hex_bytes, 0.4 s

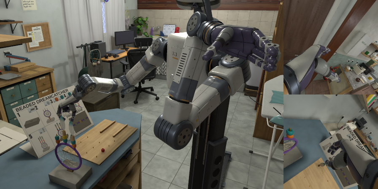R -388 557 1000, -6 100 -1, -100 -6 -2, 28, tips 15 26 125, 24 69 125, 6 69 125, -10 40 66, -21 40 59. L 189 98 429, -38 30 -88, -90 13 43, 96, tips 15 12 123, 21 -106 124, 4 -106 125, -13 -107 122, -28 -104 102. Base. Camera 1620, 0 39 92, 100 1 0

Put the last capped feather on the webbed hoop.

6A8824AAD8137C9B9FB53800800800800800800800800800800800800800800800800800800800800800000800800800800800800800800800800800800800800800800800800
